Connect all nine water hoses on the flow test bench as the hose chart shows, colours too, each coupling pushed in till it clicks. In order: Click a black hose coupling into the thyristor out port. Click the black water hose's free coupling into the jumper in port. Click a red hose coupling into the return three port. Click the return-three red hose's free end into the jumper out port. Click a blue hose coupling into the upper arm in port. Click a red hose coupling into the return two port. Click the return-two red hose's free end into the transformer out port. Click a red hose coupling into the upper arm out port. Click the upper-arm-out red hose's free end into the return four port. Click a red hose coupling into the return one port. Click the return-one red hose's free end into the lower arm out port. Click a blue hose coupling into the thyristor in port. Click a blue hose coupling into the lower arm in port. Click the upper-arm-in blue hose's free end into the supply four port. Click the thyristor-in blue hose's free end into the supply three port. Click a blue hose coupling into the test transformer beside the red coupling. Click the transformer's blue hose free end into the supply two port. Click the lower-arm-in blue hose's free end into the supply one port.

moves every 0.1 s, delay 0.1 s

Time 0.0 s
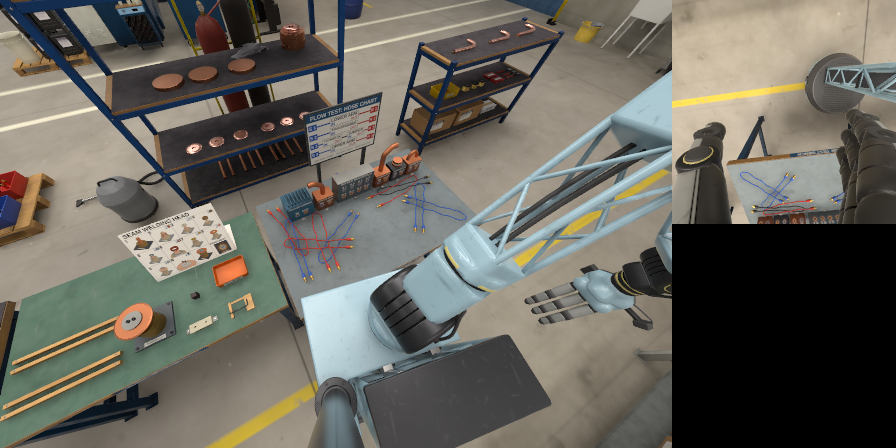C558 R677683292499600500404499472152t500408676i530590678m500590678r470590678e606525310 E484558

hold
Ri500503499r500503499
Ri500513494r500513494
Ri500520490r500520490
Ri500527483r500527483
Ri500521485r500521485
Ri500513490r500513490
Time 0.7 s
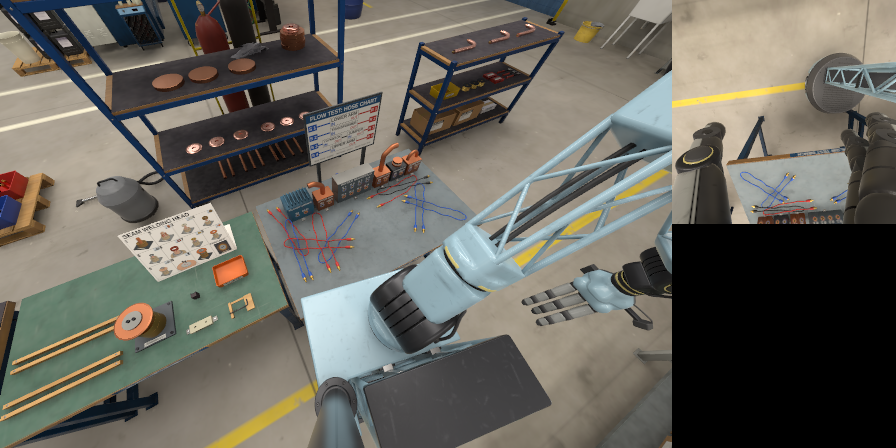C558 R677683292499600500404499472152t500407676i530618662m500590678r470618662e606525310 E484558

Ri500507494r500507494
hold
Ri500501499r500501499
R494502505500498500500t500504500m500497500
R484506512500496500500t500507500m500493500
R472511520500488500500t500510500m500490500
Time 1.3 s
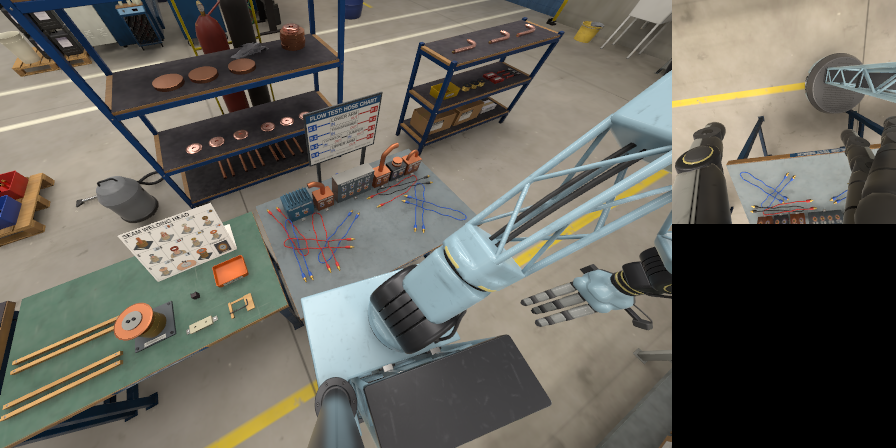C558 R676683293499600500404499471152t500408676i530625657m500589678r470625657e605525311 E484558

R464514526500478500500t500510499m500490499
R461515529500469500500t500509499m500490499
R460515529500466500500t500508500m500490500
R460516529500464500500t500507500m500490500e493495496
R460515529500464500500t500507500m500490500e495496497
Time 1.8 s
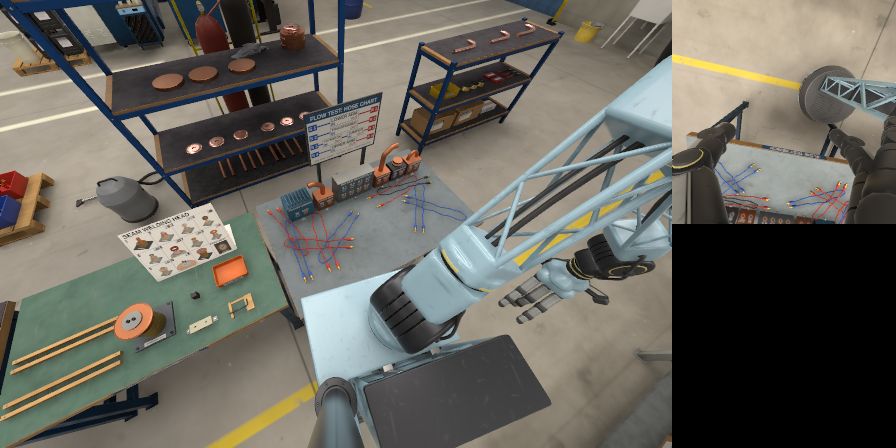C558 R659690306500600499424499436126t500423676i530625657m500572678r470625657e600522311 E484558

R461515529500464500500t500507500m500489500e497498500
R461515530500464500500t500507500m500489500
R461516530500464501500t500508499m500489500
R460516530500465501500t500508500m500489500
R461516529501465500500t500509500m500489500
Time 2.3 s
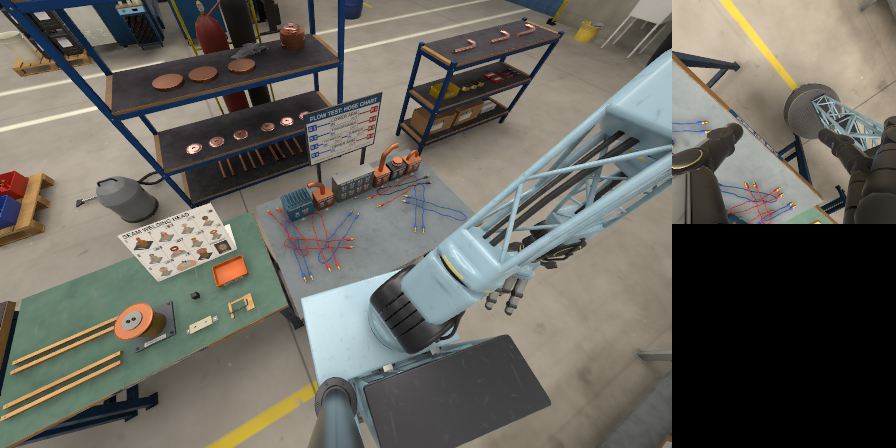C558 R639698321500600499479499402099t500433676i530625657m500556678r470625657e598521313 E484558

R461515530501464500500t500509500m500489500
R461515529500464501500t500509500m500489500
R460516530500464501500t500509500m500488500
R460516530500465500500t500509500m500488500
R461515530501465500500t500510500m500488500
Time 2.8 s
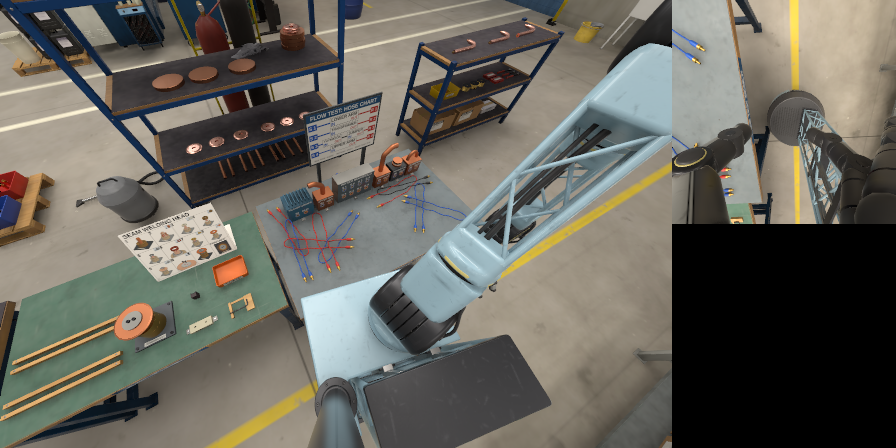C558 R617708337500600499548499412067t500447676i530625657m500537678r470625657e596526326 E484558

R461515530501464500500t500511500m500489500
R461516530501464500500t500511500m500490500
R461516530500464500500t500512500m500495500
R460515530500464500500t500512500m500496500
R460515530500464501500t500512500
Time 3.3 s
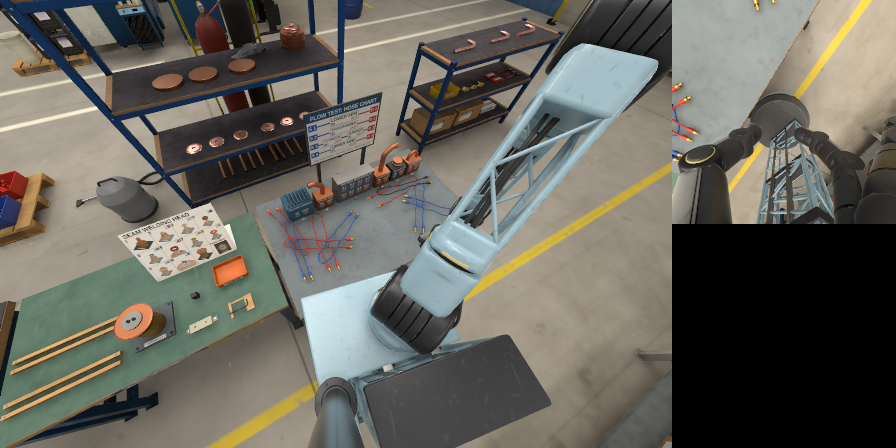C558 R599715351501600500589499453040t500460676i530625657m500523678r470625657e590531341 E484558

R460515530500464501500t500512500
R461516530500465500500t500504499i500499501m500493498r500499501
R460516530501465500500t500512495i500495505m500480492r500495505
R459516530501464500500t500503500i500500499m500501501r500500499
R460515529500464500500t500503500i500500499m500500501r500500499
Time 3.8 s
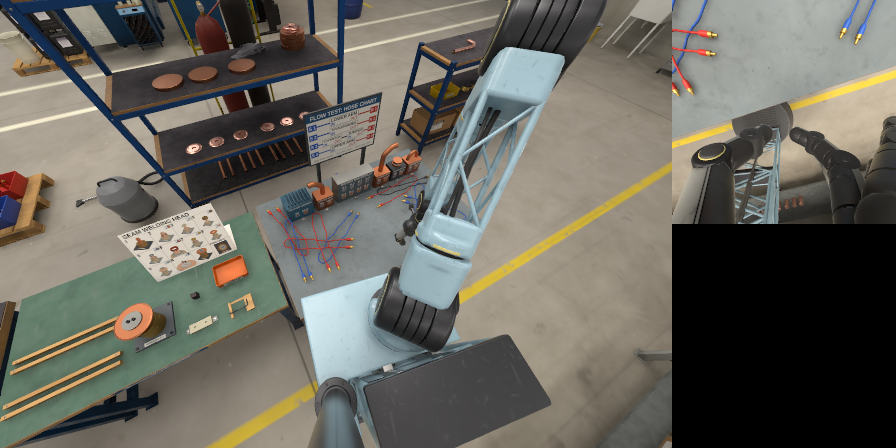C558 R579723367500600500599500516016t500474675i530623658m500514675r470623658e575538359 E484558

R461515530500464500500t500499502i500503497m500511504r500503497
R460515530500464500500
R460515530501464500500
R460516530501464500500
R460516530500464500500
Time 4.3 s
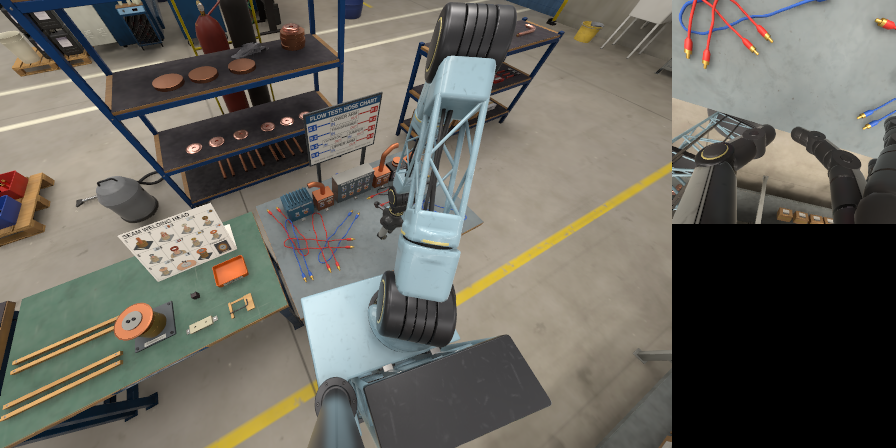C558 R559731382500600500568500573020t500476676i530625656m500520678r470625656e556546372 E484558

R460515529500464500500
R460515529500465500500e482517514
R460515529500465500500e487519514
R459516532501462501500e490521514
R458517532501462501500e492522514
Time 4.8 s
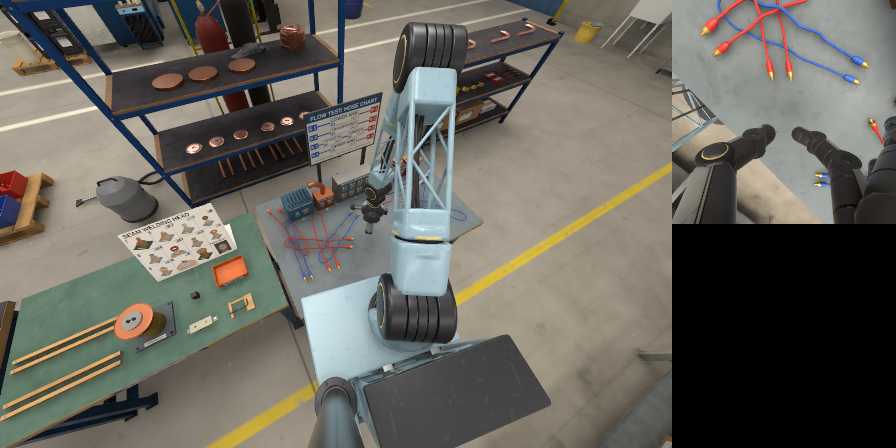C558 R536740399500600500504500600021t500476676i530625656m500521678r470625656e544558382 E484558

R460516529500464500500
R461515529500464500500
R461515529501466500500
R460516529501469501500
R463514526501476501500
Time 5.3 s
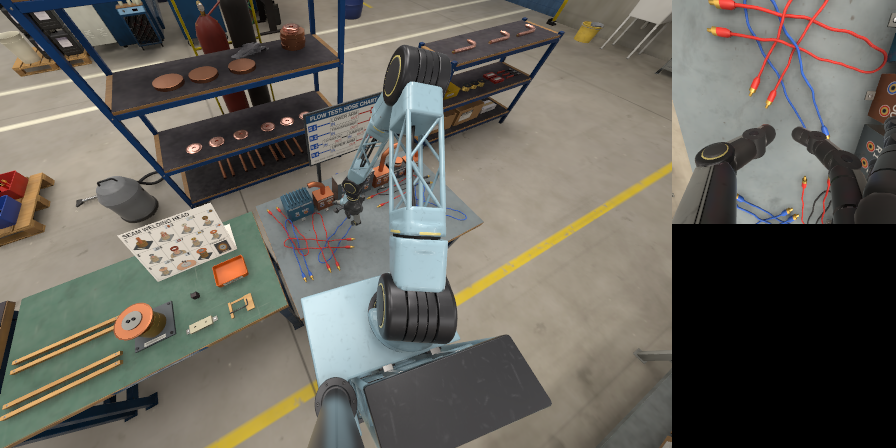C558 R518747413500600499448501586021t500476676i530625656m500521678r470625656e544568388 E484558

R471511522501485500500
R481507514501493500500
R491503506
hold
hold
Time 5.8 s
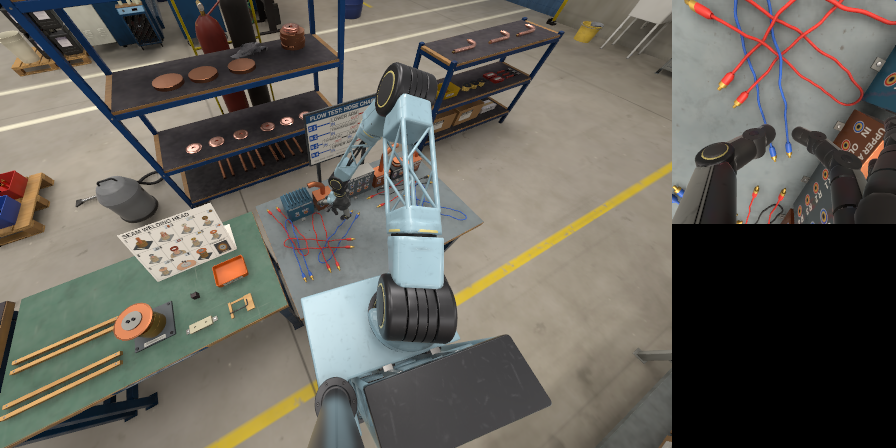C558 R505752422501600500428500570021t500476676i530625656m500521678r470625656e543578392 E484558

hold
hold
hold
B499500495
B499500487
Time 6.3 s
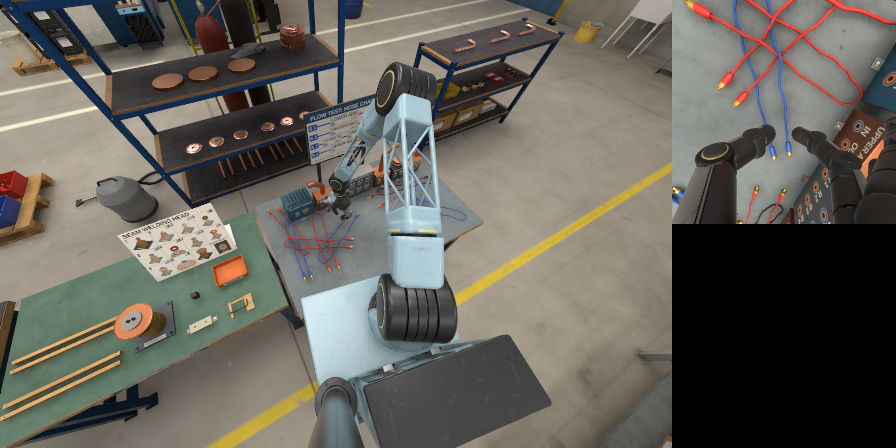C558 R505752422500600500428500570021t500476676i530625656m500521678r470625656e543577392 E484558

B498500477
R501500501 B497500468
B495500459
R502499500 B495500450
Re508502501 B494500443
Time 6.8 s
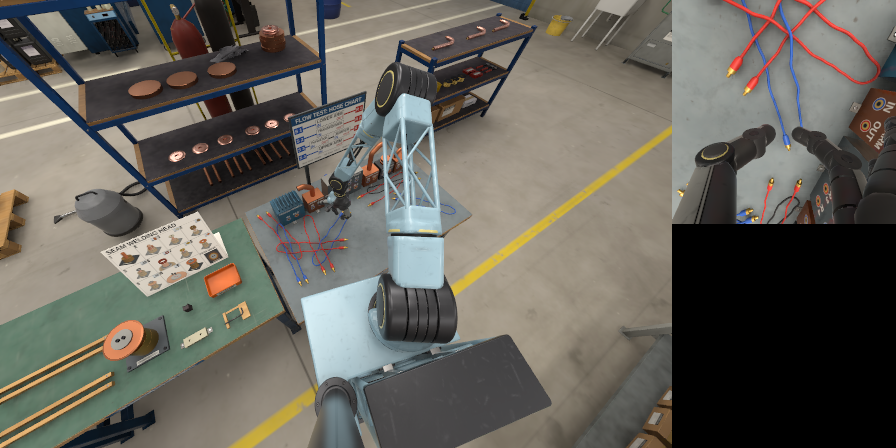C558 R506752423500600500428500570021t500476676i530625656m500521678r470625656e543577392 E484558

B494500437
B493500431
B492501426
R500500500 B491501422
B492501420
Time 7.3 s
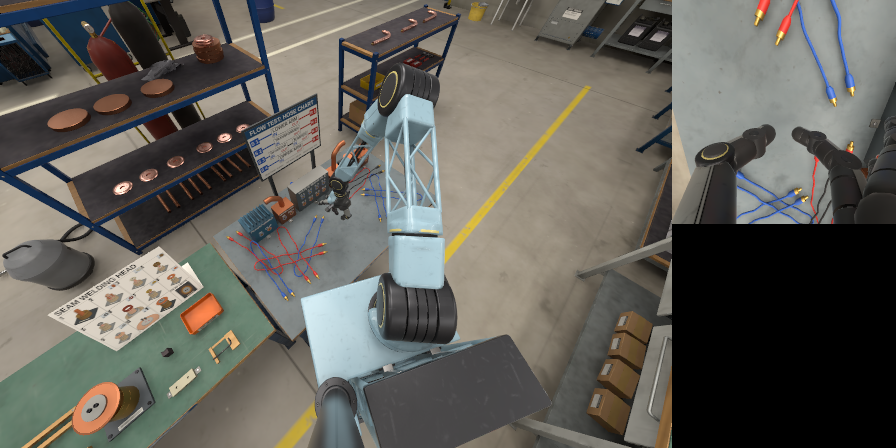C558 R506752422500600500429500570021t500476676i530625656m500521678r470625656e549578392 E484558

R501500500 B492501419
B491501418
R500500499500501500500 B491501419
R501499499 B492501420
B492501423
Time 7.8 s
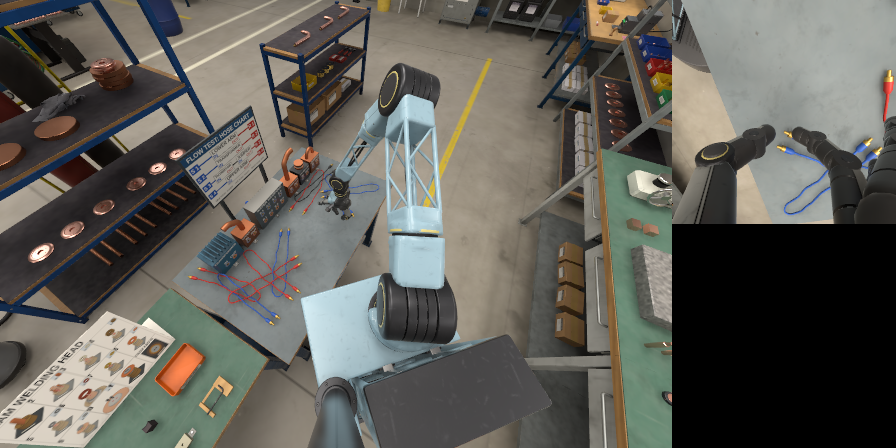C558 R506752423500600500429500570021t500476676i530625656m500521678r470625656e545578393 E484558

B492501427
B493500433
B494500438
R498500500 B494500445
B495500452
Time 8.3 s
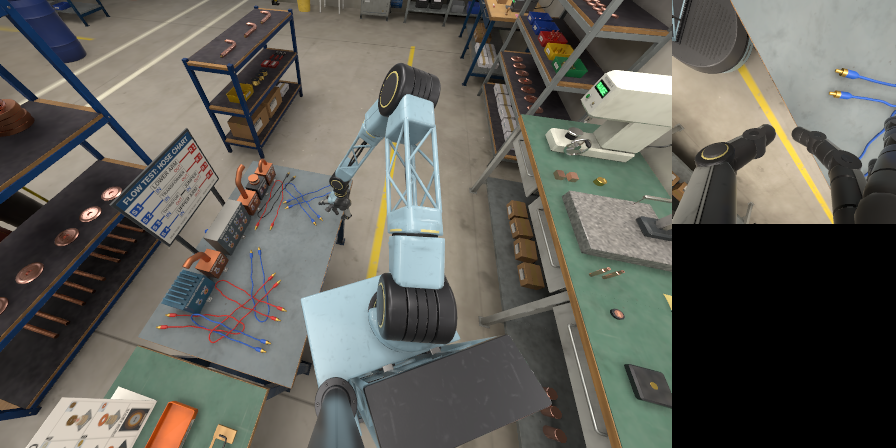C558 R506752423500600500429500571021t500476676i530625656m500521678r470625656e545578393 E484558

B496500460
R499500500500499500500 B497500468
B498500478
B499500488
R498500499 B502500498
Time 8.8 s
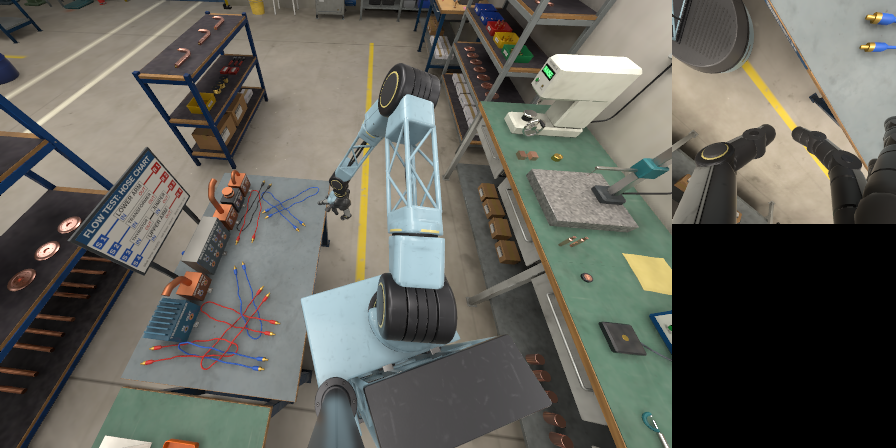C558 R506752422500600500428500570021t500476676i530625656m500521678r470625656e545578393 E484558

B511500509
R499500500 B524501522
B537501534
R498501502 B548502543
B557503551
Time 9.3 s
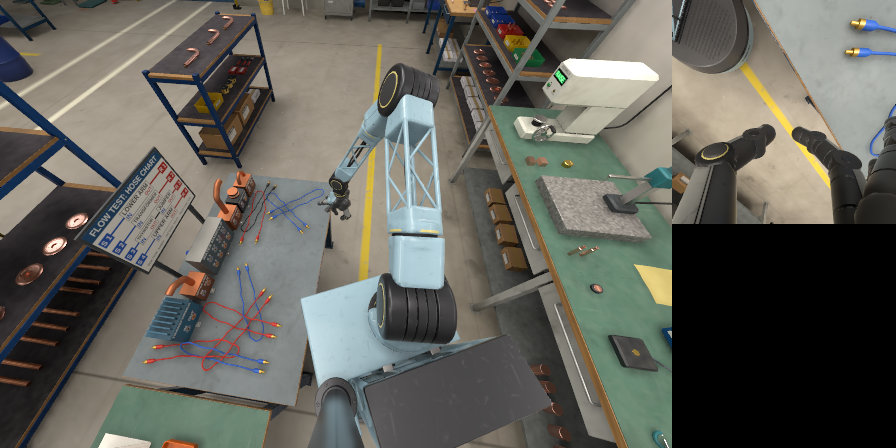C558 R505752422500600500428499570021t500476676i530625656m500521678r470625656e544578393 E484558

R498500500 B564503557
B567504559
B566504559
B562503556
B556503548
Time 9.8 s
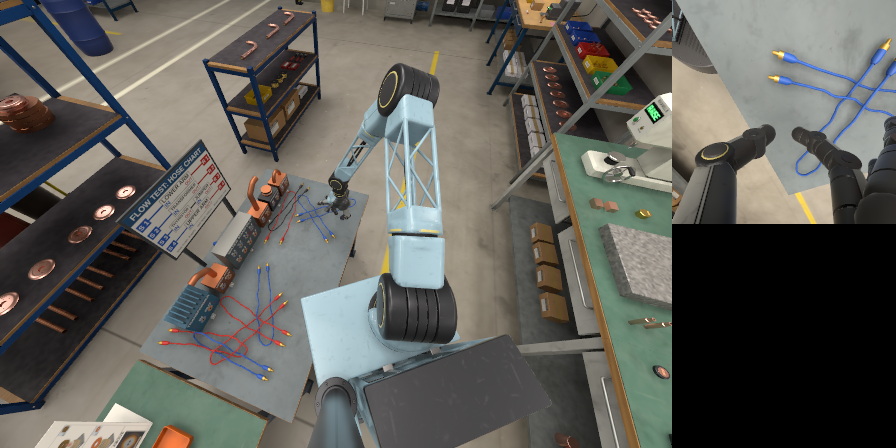C558 R505752422500600500428500570021t500476676i530625656m500521678r470625656e541578395 E484558

B547502542
B536501531
B522501519
hold
R503499499
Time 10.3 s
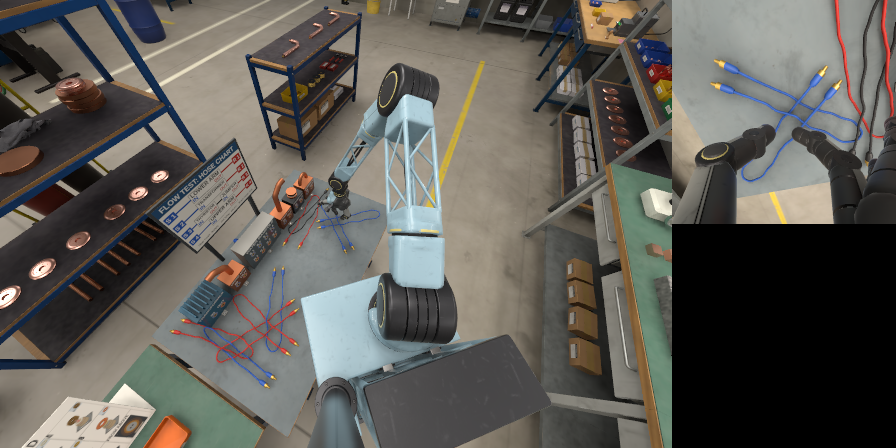C558 R505753422500600500429500570021t500476676i530625656m500521678r470625656e545578392 E484558

R502499499
hold
hold
hold
hold
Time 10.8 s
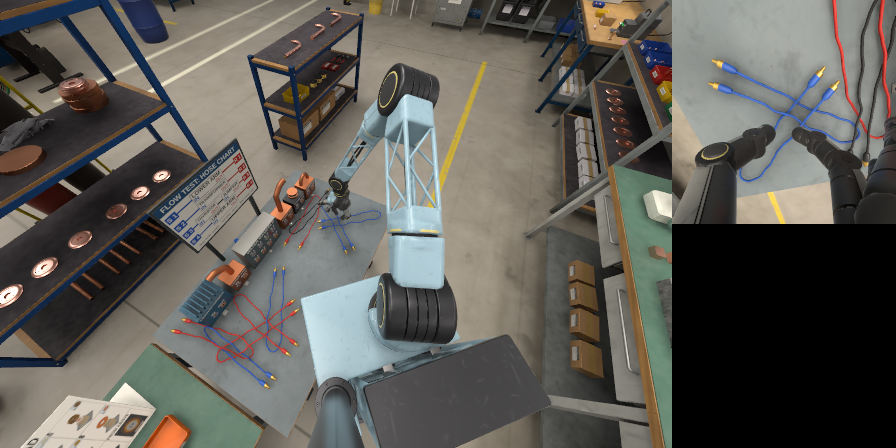C558 R505752422500600500429500570021t500476676i530625656m500521678r470625656e545578393 E484558

hold
hold
E504502
E524510
E552523
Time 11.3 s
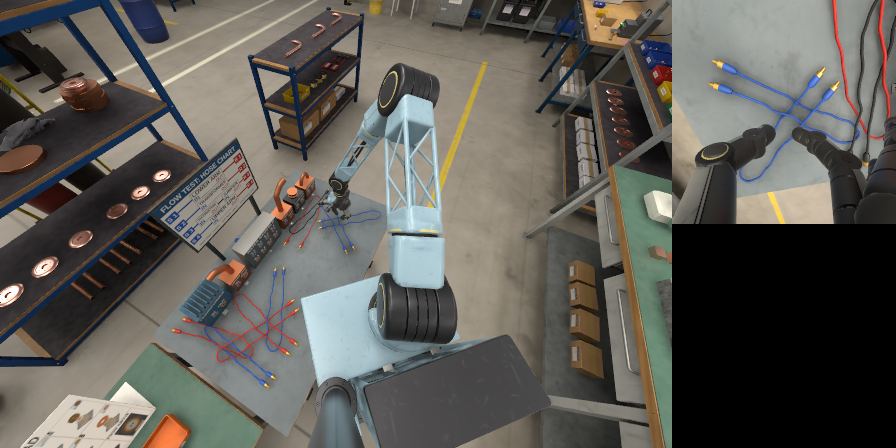C558 R506752422500600500429500570021t500476676i530625656m500521678r470625656e545578393 E484558

E577534
E582536
E564528
hold
hold
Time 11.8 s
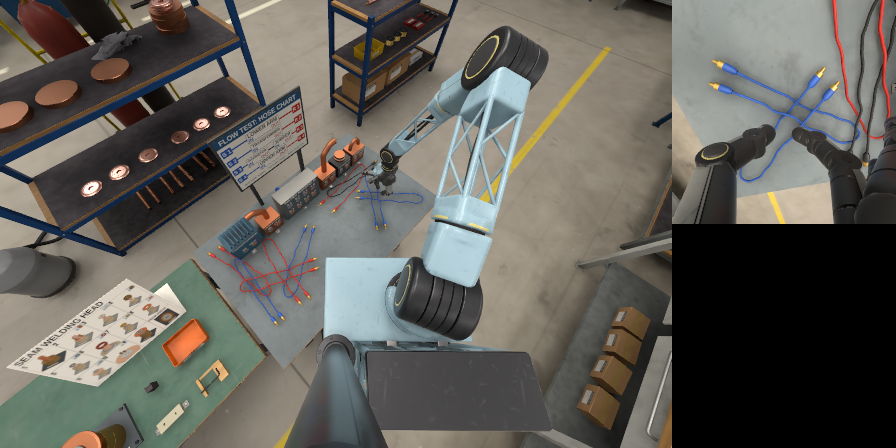C566 R565750413500600500454500589021t500476676i530625656m500521678r470625656e593576373 E502566

hold
hold
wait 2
Rt500503500i500497503m500498500r500497503
Ri500486511r500486511
Ri500484512r500484512
